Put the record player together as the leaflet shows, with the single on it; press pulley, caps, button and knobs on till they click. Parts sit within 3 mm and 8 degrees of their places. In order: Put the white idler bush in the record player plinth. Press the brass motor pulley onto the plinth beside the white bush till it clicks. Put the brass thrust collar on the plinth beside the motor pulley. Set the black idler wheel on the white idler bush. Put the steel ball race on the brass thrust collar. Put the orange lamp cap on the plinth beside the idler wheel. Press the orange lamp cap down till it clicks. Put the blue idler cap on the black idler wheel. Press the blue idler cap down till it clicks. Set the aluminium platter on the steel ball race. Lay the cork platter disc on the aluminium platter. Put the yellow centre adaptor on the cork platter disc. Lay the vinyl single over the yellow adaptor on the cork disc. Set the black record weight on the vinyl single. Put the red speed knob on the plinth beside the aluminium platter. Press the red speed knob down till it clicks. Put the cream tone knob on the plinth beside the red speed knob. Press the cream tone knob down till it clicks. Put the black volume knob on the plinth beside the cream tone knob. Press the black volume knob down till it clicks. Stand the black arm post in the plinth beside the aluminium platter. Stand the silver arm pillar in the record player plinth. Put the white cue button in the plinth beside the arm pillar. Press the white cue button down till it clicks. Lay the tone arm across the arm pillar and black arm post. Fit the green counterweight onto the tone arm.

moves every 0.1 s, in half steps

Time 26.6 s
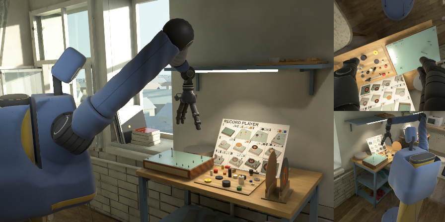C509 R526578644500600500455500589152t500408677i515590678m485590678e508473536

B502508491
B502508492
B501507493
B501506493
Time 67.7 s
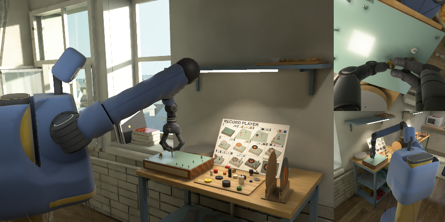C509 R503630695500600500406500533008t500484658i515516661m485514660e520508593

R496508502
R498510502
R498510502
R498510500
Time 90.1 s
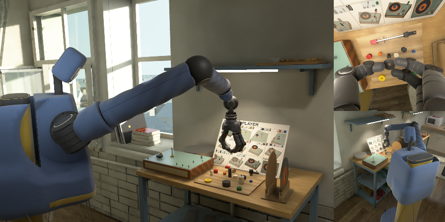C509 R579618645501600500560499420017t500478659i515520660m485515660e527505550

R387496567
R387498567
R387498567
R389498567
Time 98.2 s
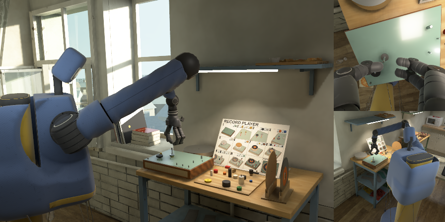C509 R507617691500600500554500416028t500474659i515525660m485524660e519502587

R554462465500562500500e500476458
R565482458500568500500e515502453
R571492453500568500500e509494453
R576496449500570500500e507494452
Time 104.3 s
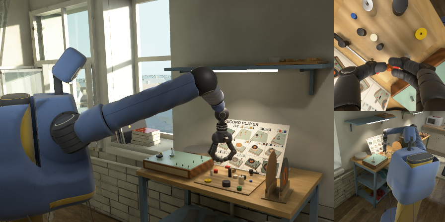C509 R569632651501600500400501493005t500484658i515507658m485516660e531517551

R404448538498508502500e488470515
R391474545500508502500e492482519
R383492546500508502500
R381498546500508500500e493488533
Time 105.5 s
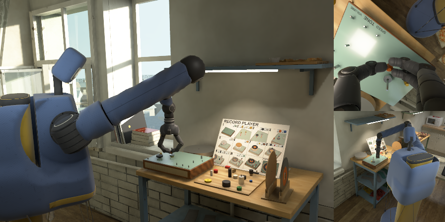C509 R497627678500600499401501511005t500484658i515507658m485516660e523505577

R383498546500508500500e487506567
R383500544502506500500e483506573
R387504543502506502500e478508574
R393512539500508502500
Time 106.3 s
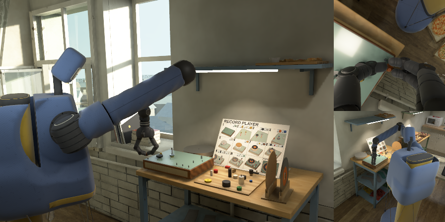C509 R464634691500600499402500518005t500484658i515507658m485516660e516510603

hold
hold
R498498502
hold
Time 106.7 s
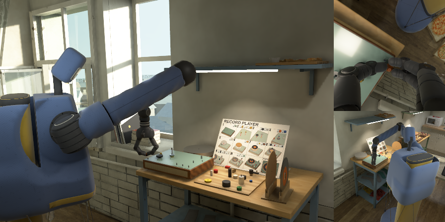C509 R464634691500600500402500518005t500484658i515507658m485516660e517510603

hold
R498498502
Rt500504499m500493497
R498498502
hold
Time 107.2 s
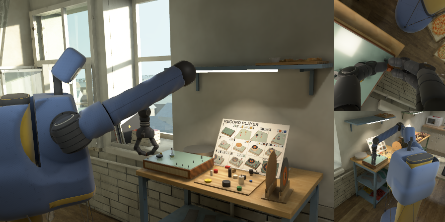C509 R464634691500600500402500518005t500484659i515507658m485516660e517511603

hold
hold
R500500498
R503500494
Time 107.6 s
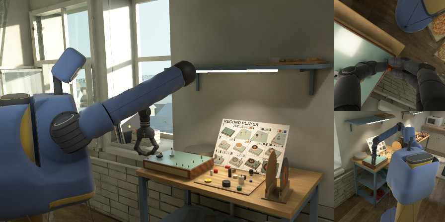C509 R464634691500600500402500518005t500484659i515507658m485516661e517511603

R505500490
R503500490
R503500490
R505500492
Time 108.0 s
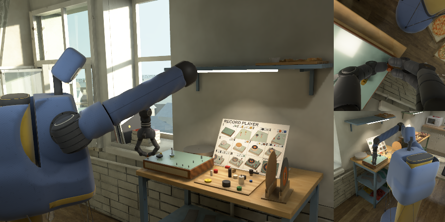C509 R465635689500600500402500518005t500484659i515507658m485516661e518511601

R505500492
R503500494
R500502498
R498504500
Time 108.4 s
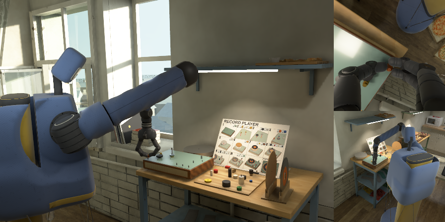C509 R466635687500600500402500518005t500484659i515507658m485516661e519511600

R496506502
R496508502
R498510500
R498510500e502504502
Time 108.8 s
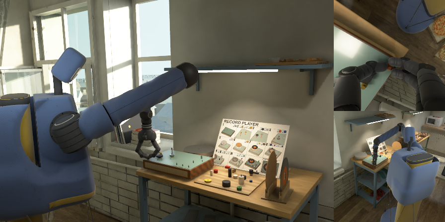C509 R466637687500600500402500518005t500484659i515507658m485515660e519513600

R498506500
R498498500
hold
hold
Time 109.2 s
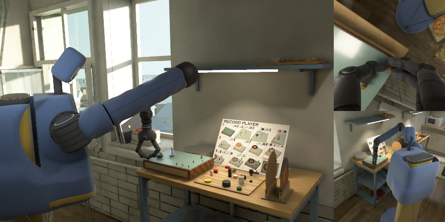C509 R466637687500600500402500518005t500484659i515507658m485515660e519512600

Ri500499500m500493496
hold
hold
Rt500502499m500495498e504510498
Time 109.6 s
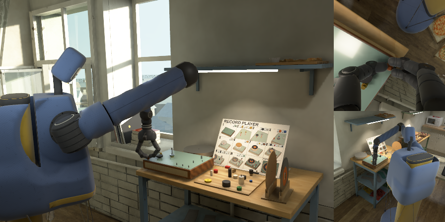C509 R466637687500600500402500518004t500484659i515506658m485515660e519512600

Rt500501500m500499500
Rt500499500i500502500m500501500
Rt500497500i500504500m500503500
Rt500495500i500505500m500504500
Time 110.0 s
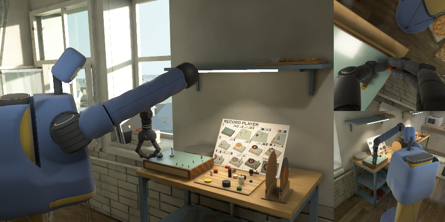C509 R466637687500600500402500518008t500482659i515508658m485517660e519513600

R496498502t500494500i500509501m500506500
Rt500497500i500510502m500503500
hold
Ri500505501
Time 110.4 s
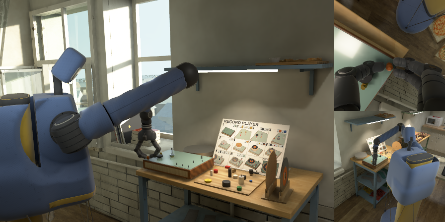C509 R466637687500600500402500518018t500478659i515517659m485521661e519513600

hold
R498494502
R498480502i500501500
R498474500
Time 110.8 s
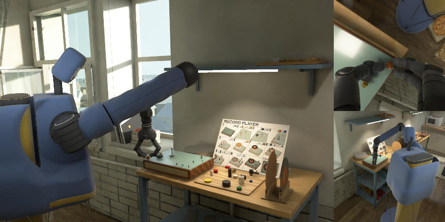C509 R466636687500600500402500518019t500478659i515520660m485521661e519512600

R498482500
R489494505
R474500515
R468502521
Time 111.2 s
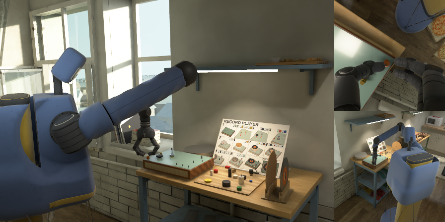C509 R463634689500600500402500518019t500478659i515520660m485521661e518511601

R478504514
R492508503
R498514498
R498520500
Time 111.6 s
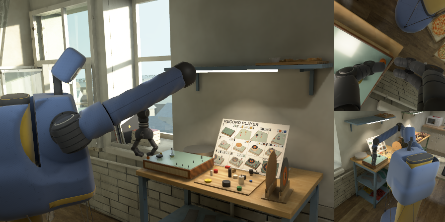C509 R462635690500600500402500518018t500480657i515520660m485521661e517512604

R496528502
R496532502t500498503
R494528499t500497505
R492516499t500497507
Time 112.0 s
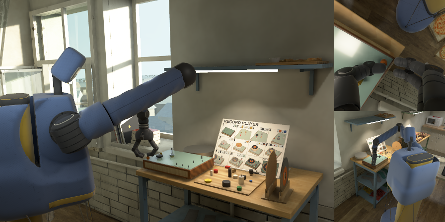C509 R463637690501600500402501518017t500481652i515520660m485521661e517513605

R492494501t500496508
R492480499t500496509e501490486
R496484500t500496508
Rt500498504
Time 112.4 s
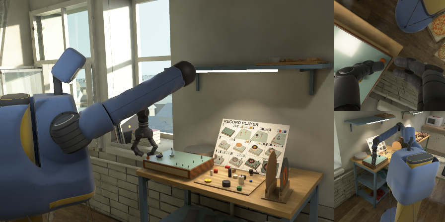C509 R462634690500600500402500518021t500477662i515520660m485521661e516511604

Rt500501498
hold
hold
R513482493t500502498i500499500m500498499
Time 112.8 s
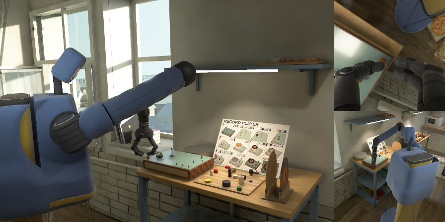C509 R462634690500600500402500518020t500478660i515520660m485521661e517511604

R532470483500498500500t500503498
R562470468500484500500t500500499i500500501m500499499
R587482457500470500500t500502499i500499499m500499499
R604492448500464500500t500503499i500497499m500497499e525488412
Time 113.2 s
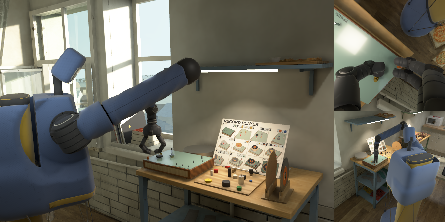C509 R477629682499600500400499504017t500480658i515519660m485519659e520508591

R610498445500466498500t500504498i500496498m500497499e521490412
R610498447500468498500m500497499e519494415
R608498447498468498500t500498501i500501501m500501501e516498419
R610496445498468498500e514498423
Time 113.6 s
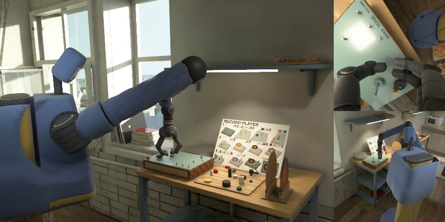C509 R498629672500600500402500482011t500483657i515516659m485517659e524506573

R610498445498468498500e512500427
R610498445500468500500t500499501e509500431
R610498445500468498500e506502436
R610496445500468498500e504500442
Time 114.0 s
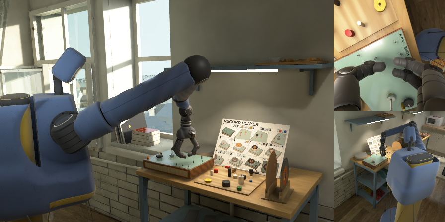C509 R525629659499600500410499457016t500480658i515518660m485518660e526506557

R608498445498468498500e501500452
R610498447498468498500e502504458
R610498447500468498500e502502462
R610496447500468498500
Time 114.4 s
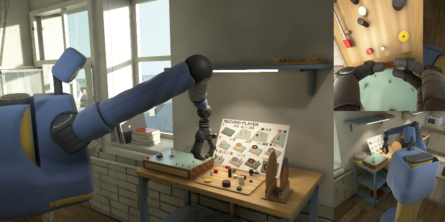C509 R549629647499600500422499437016t500480659i515518660m485518660e526505547

R610496445500468498500
R608498445498468498500
R610498445498468496500e508520485
R608498447500468498500e512530485
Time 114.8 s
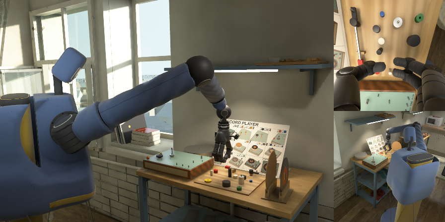C509 R570629637499600500437499423016t500480659i515518660m485518660e527507542

R608498445500468498500e511526493
R610500445498466498500e512526503
R606508448498466498500e518542504
R591534455498472498500
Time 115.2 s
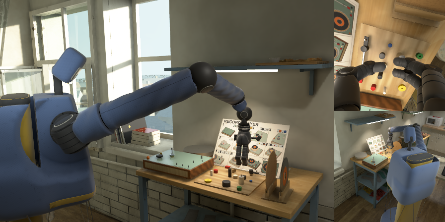C509 R594630626499600500457499410016t500480659i515518660m485518660e529512541

R572556465500480498500
R540562482500488496500e521558508
R513550495e520558498
R498528500e516546498
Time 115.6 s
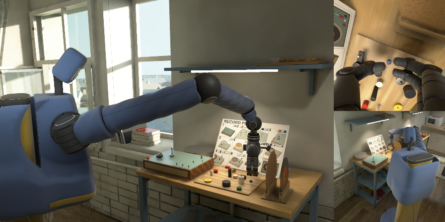C509 R605642620499600500467500406016t500480659i515518660m485518660e533523542

Re508522503
hold
hold
hold
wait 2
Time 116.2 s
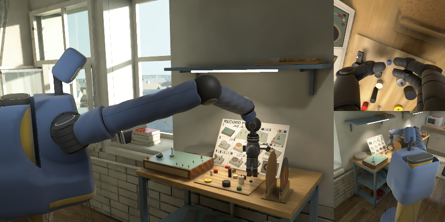C509 R605643620500600500466500406016t500480659i515518660m485518660e534524541

R496496500
hold
hold
hold
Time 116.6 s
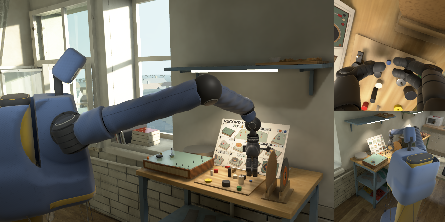C509 R604643620500600500466500406016t500480659i515518660m485518660e534524541

R496518502
R494538501
R494544499
R498532500
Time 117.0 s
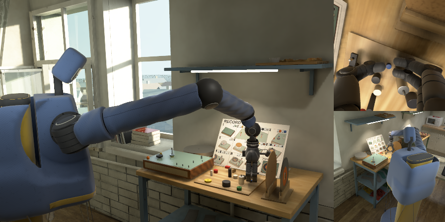C509 R604650620500600500466500406016t500480659i515518660m485518660e535528541

R496516500
hold
hold
R498496502
Rt500505500i500496500m500496500
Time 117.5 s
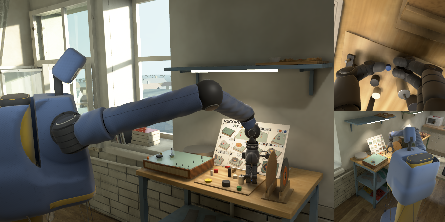C509 R604652620500600500466500406016t500480659i515518660m485518660e535529541

Ri500495500m500495500
R500496502t500505500i500495500
Rt500504500i500495500m500495500
R498496502t500498500i500495500m500501500
